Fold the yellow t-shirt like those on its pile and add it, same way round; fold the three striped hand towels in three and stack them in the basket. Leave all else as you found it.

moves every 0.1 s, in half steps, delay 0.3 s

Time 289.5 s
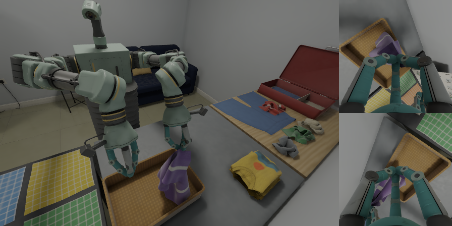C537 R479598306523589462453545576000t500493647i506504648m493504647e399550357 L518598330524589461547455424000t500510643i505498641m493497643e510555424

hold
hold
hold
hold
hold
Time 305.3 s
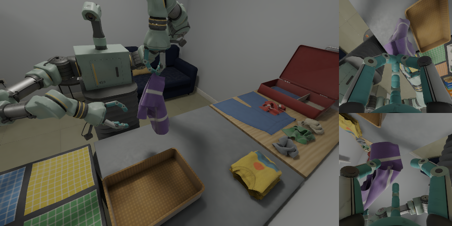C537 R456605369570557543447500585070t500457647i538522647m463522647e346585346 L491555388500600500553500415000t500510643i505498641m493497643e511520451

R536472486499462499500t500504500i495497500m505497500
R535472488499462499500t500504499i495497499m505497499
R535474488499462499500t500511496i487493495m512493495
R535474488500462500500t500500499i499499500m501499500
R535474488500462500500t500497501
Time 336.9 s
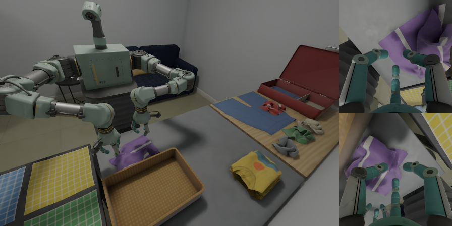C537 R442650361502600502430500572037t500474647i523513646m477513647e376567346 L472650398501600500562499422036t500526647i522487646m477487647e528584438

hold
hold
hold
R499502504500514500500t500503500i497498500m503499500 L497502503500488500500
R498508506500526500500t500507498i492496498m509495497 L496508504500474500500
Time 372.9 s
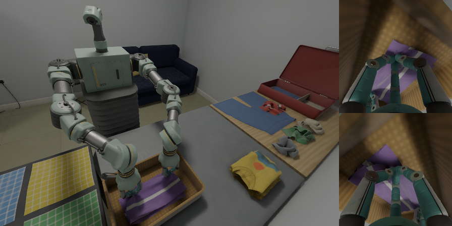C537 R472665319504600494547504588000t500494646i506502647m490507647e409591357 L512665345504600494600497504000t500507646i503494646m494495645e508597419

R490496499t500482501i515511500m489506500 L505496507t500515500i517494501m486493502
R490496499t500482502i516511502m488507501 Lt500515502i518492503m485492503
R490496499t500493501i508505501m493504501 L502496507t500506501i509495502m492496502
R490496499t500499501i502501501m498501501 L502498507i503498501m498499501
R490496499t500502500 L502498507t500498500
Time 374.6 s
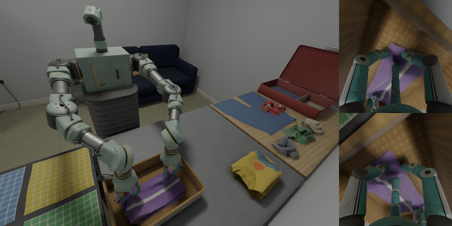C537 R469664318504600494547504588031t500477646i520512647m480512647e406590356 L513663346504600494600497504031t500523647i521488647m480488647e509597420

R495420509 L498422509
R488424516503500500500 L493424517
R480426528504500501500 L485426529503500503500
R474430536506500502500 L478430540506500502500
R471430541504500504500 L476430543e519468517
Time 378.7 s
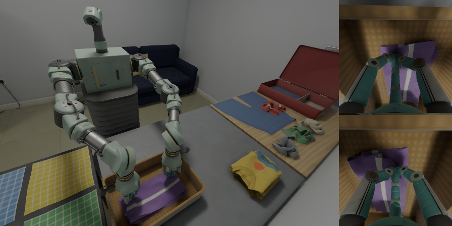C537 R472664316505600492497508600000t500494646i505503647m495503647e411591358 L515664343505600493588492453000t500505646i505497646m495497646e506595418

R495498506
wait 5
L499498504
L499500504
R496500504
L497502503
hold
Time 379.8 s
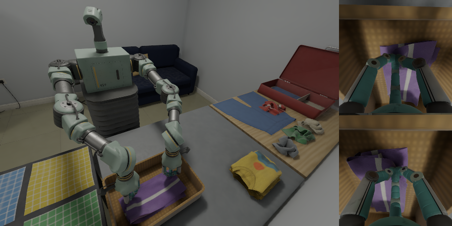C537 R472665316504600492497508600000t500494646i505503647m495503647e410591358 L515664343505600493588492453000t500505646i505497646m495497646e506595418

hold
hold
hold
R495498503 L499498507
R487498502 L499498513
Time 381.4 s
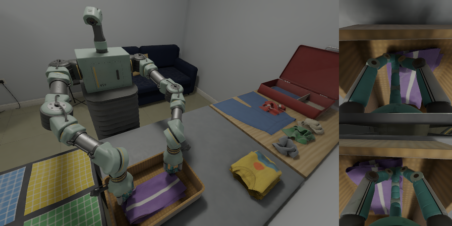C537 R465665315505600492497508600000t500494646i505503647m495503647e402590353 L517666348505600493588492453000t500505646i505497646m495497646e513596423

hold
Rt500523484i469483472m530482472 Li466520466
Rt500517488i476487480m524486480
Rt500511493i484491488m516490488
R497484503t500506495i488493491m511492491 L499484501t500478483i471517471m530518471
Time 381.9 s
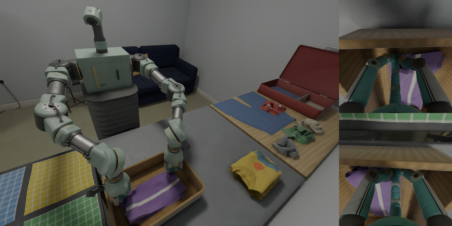C537 R462666314505600492497508600000t500494646i505503647m495503647e399589352 L517666350505600493588492453000t500505646i505497646m495497646e515597425

R499464504t500489500i507504498m493503498 L499464501t500500495i492505490m508505490
R499442504t500470500i527516500m473515500 L496440502t500526501i521488500m479488500
R500428506t500467501i533520501m467519501 L496426502t500531501i528483501m473484501
R500422506t500472500m471517501 L496420502t500529503i530481503m469481503
R500420506m484509500 L496420502t500519500
R497422513503506500500i506503499m494504499 L492422509500494500500t500509500
R489426528504518501500t500499500m499501499 L481426521501484501500i504498500
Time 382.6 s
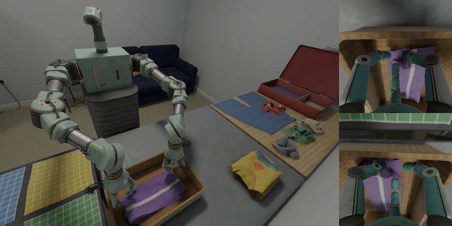C537 R463658314505600492497508600052t500464647i529516647m471515647e398585351 L517659350505600493588492453038t500530646i523487646m478487646e516593425

R481428542507528501500i500500499 L474428536503472503500
R478430552506536502500 L467430543504464504500
R475432558506538502500i499500500m501501500 L467428546505462507500
R475432558506540502500 L466430547505460507500
R474432557507540501500t500501500 L467430546505460507500
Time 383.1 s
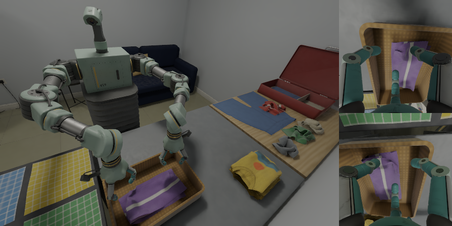C537 R462644318504600494506506600072t500456646i538522646m461521646e396576351 L515645352505600494592493461070t500543646i537479647m462478647e518584426

R474432557509540502500 L466432547506460505500
R474432557509540502500 L467430546506460505500
R475432558507538504500 L466432547506462505500
R479444548506532502500 L471440539504468504500
R486460533504522501500 L480460528503478503500
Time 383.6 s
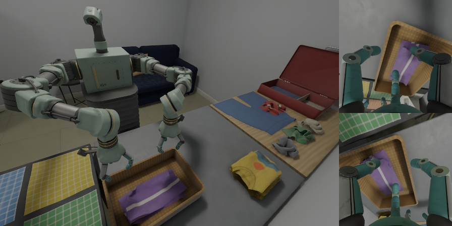C537 R457632329501600497531502595071t500457646i538522646m462522646e389567349 L509632361502600498599498486070t500543646i537479647m462478647e522577431

hold
hold
hold
hold
hold
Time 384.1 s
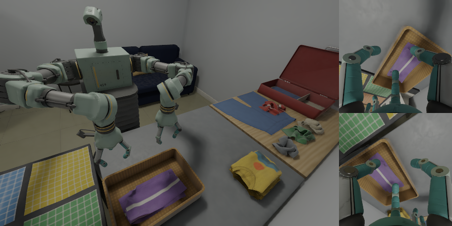C537 R454623336500600500547500588071t500457646i538522646m462522646e385561350 L504623367500600500600500503070t500543646i537479647m462478647e524571434

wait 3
R500498500
hold
hold
R499498501
hold
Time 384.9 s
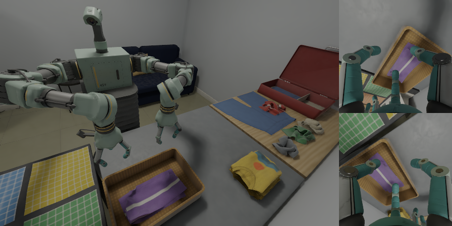C537 R454623336500600501547499588071t500457646i538522646m462522646e385561350 L504623367500600500600500503070t500543646i537479647m462478647e524571434

hold
R505508494497494500500t500504500i496498500m504498500 L502508494499506499500t500495500i496503500m505503500
R509516487497488500500 L508518485499512499500
R516526479496482499500t500504500i496498500m504498500 L511526478499518499500t500495500i496503500
R518530476496480499500t500504500i496497500m504498500 L513530474499520499500t500495500i495502500m505503500
R520530475496480499500t500504500i496497500m504498500 L513530474497520497500t500495500i495502500m505503500
R518530476496480499500t500504500i496497500m504498500 L513530474497520497500t500495500i495502500m505503500
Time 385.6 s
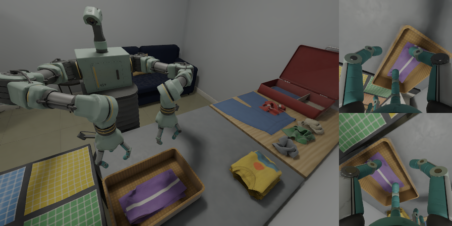C537 R455625334500600500544500590065t500460646i535520646m465520646e386561350 L505625365501600500600499500062t500539647i534481647m466480647e524572434

R518530476496480499500t500504500i496498500m504497500 L511530475496520496500t500495500i496503500m505503500
R518530476496480499500t500504500i496498500m504497500 L513530474497520497500t500495500i496503500m505503500
R518532476496480499500t500504500i496498500m504498500 L513530474497518497500t500495500i496503500m505503500
R520530475497480497500t500504500i496498500m504498500 L513530474497518497500t500495500i495503500m505503500
R518530476497480497500t500504500i496498500m504498500 L513530474497520497500t500495500i495503500m505503500
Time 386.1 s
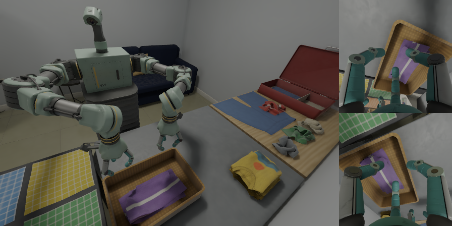C537 R459631329501600498532502595053t500466646i530517646m470517646e390565350 L508631360502600498599498487048t500532647i528484647m472484647e522575431

R518530476497480497500t500504500i496498500m504498500 L514530475497520497500t500495500i495503500m505503500
R518530476496480499500t500504500i496498500m504498500 L513530477497520497500t500495500i495503500m505503500
R518530476496480499500t500504500i496498500m504498500 L511530475497520497500t500495500i495503500m505503500
R520530478496482499500t500504500i496498500m504498500 L511530475497520497500t500495500i495503500m505503500
R518530476496482499500t500504500i496498500m504498500 L514530475497520497500t500495500i495503500m505503500
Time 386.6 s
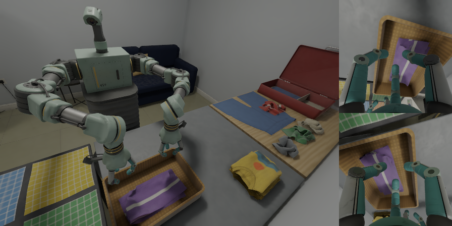C537 R463637324502600496519503598040t500472646i524514646m476514646e395570351 L511637354503600496597496474032t500524647i521488647m479488647e519578427

R518530476496482499500t500504500i496498500m504498500 L513530474497520497500t500495500i495503500m505503500
R518530476496480499500t500504500i496497500m504497500 L514530475497520497500t500495500i495503500m505503500
R518530476496480499500t500504500i496497500 L513530474496520496500t500495500i495503500m505503500
R517530478496480499500t500504500i496497500m504497500 L513530477497518497500t500495500i495503500m505503500
R512536484t500504500i496498500m504498500 L509534484497514497500t500495500i495503499m505503499
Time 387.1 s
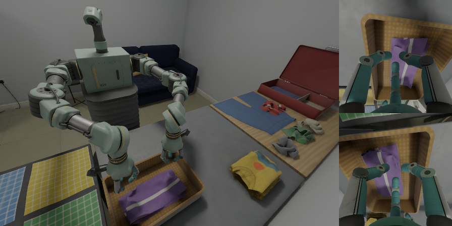C537 R467644319503600494507506600028t500478646i519511647m481512646e401575353 L513644349503600495592495462017t500517647i515492647m486492647e515582424

R508538491t500504500i496498500m504498500 L505538491t500495500i495503499m506503499
R501544499t500504500i496498500m504498500 L501542496t500495500i495503500m505503500
R499544501t500504500i496498500m504498500 L500546500t500495500i496502500m504502500
R496544502t500504500i495497500m504497500 L499544501t500498499i498501499m502501499
R499544501t500504500i495497500m504497500 L499544501t500495497i494503496m507504496
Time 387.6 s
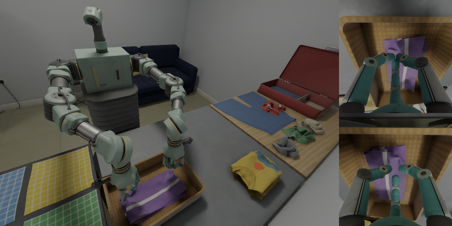C537 R471651315504600493497507600016t500484646i513508647m486508646e407581356 L516651345504600493588493453001t500509647i508496647m493496647e511586420

R499544501t500504500i495497500m504497500 L499544501t500495497i493504496
R499546501t500504500i495497500m504498500 L500544500
R499544501t500504501i496498500m505498500 L499546501t500495498i494503497
R497544503t500504501m505498500 L499544501
R496530504t500505500 L497530503i494503497
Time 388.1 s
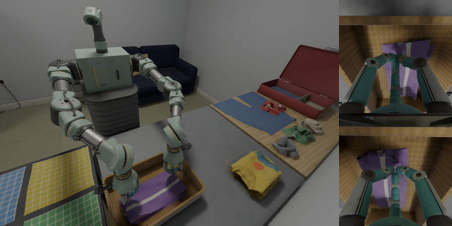C537 R471660314504600493497508600003t500490646i507504647m491505647e409587357 L516660344504600492588493453000t500508647i507496647m494496647e510591419

Rt500509495i487492492m512493493
Rt500520487i473484479m525485480 L497504503t500485492i481510488m519511487
Rt500529478i463478464m536479465 Lt500475483i470517474m531518473
Rt500530478i462478462m536479463 Lt500470478i465520465m536521464
Rm536479464
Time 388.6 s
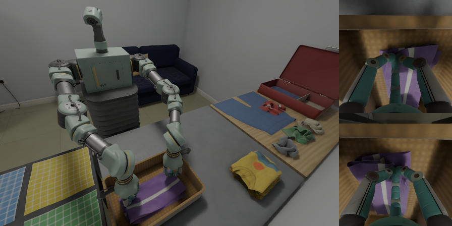C537 R471667314505600493497508600000t500493647i506503648m494504648e412593359 L516667344504600492588493453000t500508647i507496647m494496647e507596418

hold
hold
R495496506 L498496506
R493496507 L499498507
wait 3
L496496504
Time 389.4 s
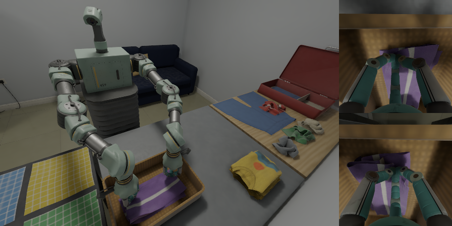C537 R471667314504600492497508600000t500494646i505503647m495503647e412593359 L516667344504600492588493453000t500505646i505497646m496497647e507596418

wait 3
R496498504 L499498504
R496500504 L499500504
R496502504 L499502504
R496502504 L497504503
R496504504
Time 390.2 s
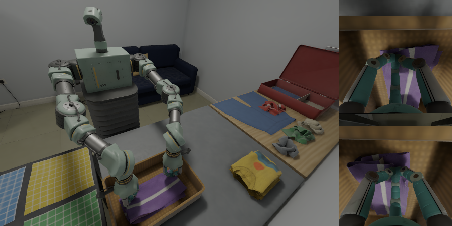C537 R471667314505600492497508600000t500494646i505503647m495503647e411593359 L516667344504600492588493453000t500505646i505497646m496497647e508596419

L497500503
hold
hold
R495500506 L497500503
hold
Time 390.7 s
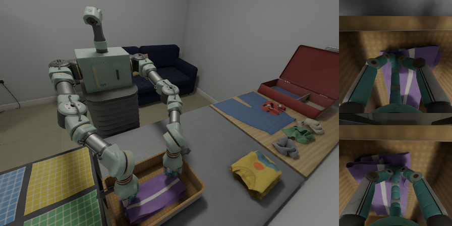C537 R471667314505600492497508600000t500494646i505503647m495503647e412593359 L516667344504600492588492453000t500506646i505497646m496497647e507597418

hold
L499500504
hold
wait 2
R493500505 L498500506
R489502504 L499500510
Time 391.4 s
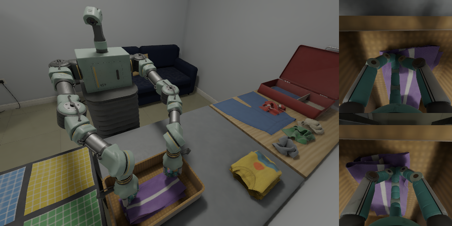C537 R471667314505600492497508600000t500494646i505503647m495503647e412593359 L516668344504600492588493453000t500506646i505497646m496497647e507597418

R482500503 L501500511
R479500503 L502500515
R475500502 L502500515
R475500502 L504500517
R475502502 L504500517
R475502502 L504500517
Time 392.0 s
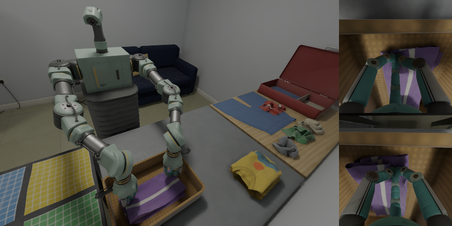C537 R469667314505600492497508600000t500494646i504503647m495503647e409593358 L516668345504600492588493453000t500506646i505497646m495497647e508597419

R473500500 L504500517
R474500499 L504500517
R476502500
R483502501 L502500513
hold
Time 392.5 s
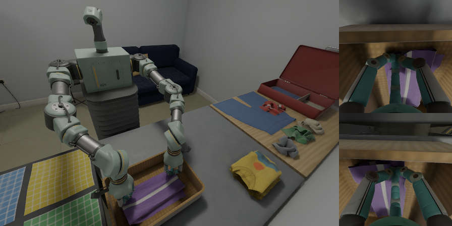C537 R466667314505600492497508600000t500494646i504503647m495503647e404591355 L517668347504600492588493453000t500506646i505497646m495497647e511597421

hold
hold
hold
hold
hold
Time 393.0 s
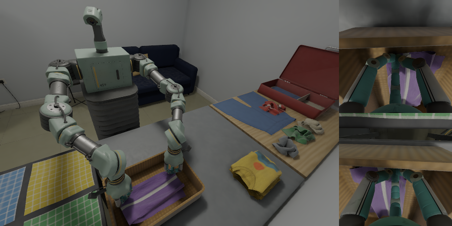C537 R464667314505600492497508600000t500494646i504503647m494503647e402591353 L517668348504600492588493453000t500506646i505497646m495497647e513597423

R493478502 L499478504
R493456502 L499456504
R494434500 L500434503501498499500
R497422503 L500422503
R499418504 L499418504
R496418507500502500500 L498418506500498500500
R488420519501514501500 L491420519501486501500
R478420531504528501500i465479463 L485420532504472504500
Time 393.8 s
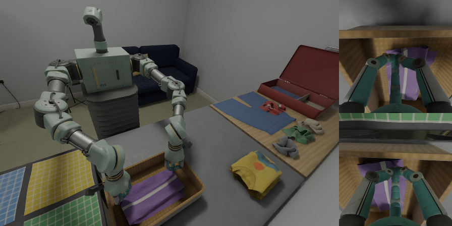C537 R464659313505600492497508600000t500494646i505503647m495503647e400586352 L517659348505600493588492453000t500506646i505497646m496497647e514592423

R470420543506540502500 L480418544506458505500
R468418549509546502500t500526481i467481467m533481468 L478418550506452505500t500474481i468518470m533519468
R466418550509550502500t500520486i473485476m527484477 L476418551506450505500t500480486i475515478m527515477
R466420550509550502500t500514490i480489484m519488484 L478418552506450505500t500486491i482511486m520511485
R468420552509550502500t500507495i488494492m511492492 L478418552506450508500t500493495i490507492m512506492
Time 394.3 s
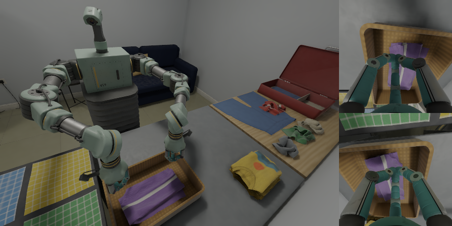C537 R461644317503600494511506599000t500494646i505503647m495503647e396576351 L516644352504600495594495466000t500506646i505497646m496497647e518583426

R468424549509546502500t500501498i496499497m503497497 L479422551505454507500t500499499i498502498m504501498
R477442538506534502500 L483442538503466505500
R486466522504520501500 L490466523503480503500t500498499m504501498
R494484510i496498497m504497497 Lt500498498
L499494504
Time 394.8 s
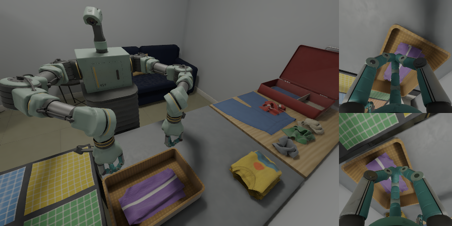C537 R455629326501600498541501591000t500492646i506503647m493503647e388565349 L512629362501600499600499497000t500508646i507497646m495496647e522574432

hold
hold
Li497503498
hold
Lt500497499
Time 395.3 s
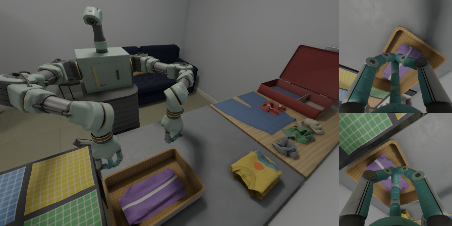C537 R454627328500600500547500588000t500492646i506503647m493503646e386563350 L511627363500600500600500503000t500508646i508497646m495496647e523572433

Ri495498498
R500500500t500503499 L500500500
hold
R500500500
L499498501
Li496502498
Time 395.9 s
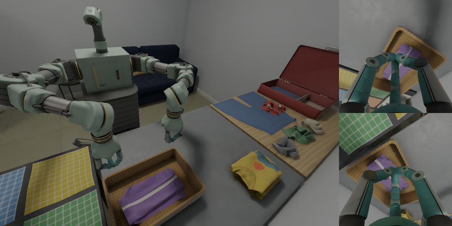C537 R454626328500600500547500588000t500492646i506503647m493503646e386563350 L511626363500600500600500503000t500508646i508497646m495496647e523571433

Lt500496499
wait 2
R498500509500504500500t500500499i498500499m501498499 L493498505500496500500t500500499i499501499m501500499
R497500513500508500500t500482502i514509502m485508502 L489500509500494500500t500518502i515492502m486491502
R495502517500510500500t500463502i532520502m466519502 L487502512500490500500t500535502i533481502m468481502
R496502520500510500500t500461501i537522501m462522501 L485502514500490500500t500543500i538478500m464478500
R496502520500510500500t500469498i531518498m470518498 L485502514500490500500t500530498m469482498
R496502520500510500500 L484502512500490500500t500516498i515490498
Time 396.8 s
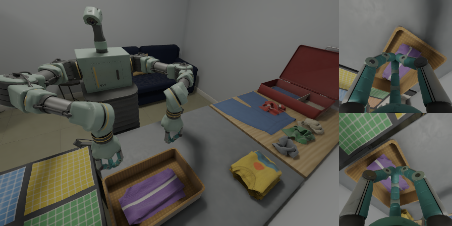C537 R454627328500600500548500588004t500489646i507504647m491503647e386563350 L511627363500600500600500504004t500511647i509496647m493495647e523572433

R494502519500510500500t500494499i508504498m494504498 L484502512500490500500m491496499
R494504519500510500500 L484504512500490500500m497499499
R493504520500510500500m500501500 L484502512500490500500m499501500
R496504520500510500500 L485504514500490500500
R496502520500510500500 L485502514500490500500t500499500i499500500m500501500
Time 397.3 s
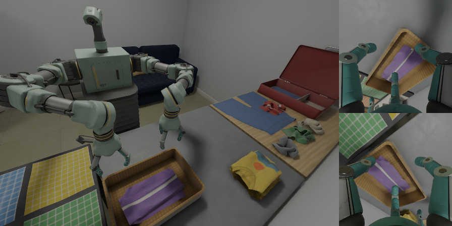C537 R454628332500600500554500584091t500446646i546527647m453526647e385563349 L508628366500600500599500511090t500553647i546474647m455472647e525573434

R496502520500512500500t500501500i499499500m501500500 L485502514500490500500
R496502520500512500500 L485502514500490500500
R496502520500512500500 L485502514500490500500
R496502520500510500500 L482504514500490500500
R496502520500510500500 L482504514500488500500
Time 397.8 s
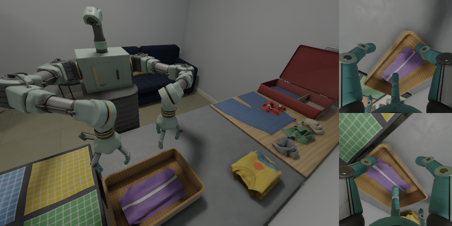C537 R453629335500600500559500581091t500446646i547527647m453527646e384564349 L505629368500600500598500518091t500553647i546473647m454473647e525574435

R494502519500510500500 L482504514500488500500
R493504520500510500500 L485502514500490500500
R494504519500510500500 L485502514500490500500
R494504522500510500500 L485502514500490500500
R496502520500510500500 L484502512500490500500
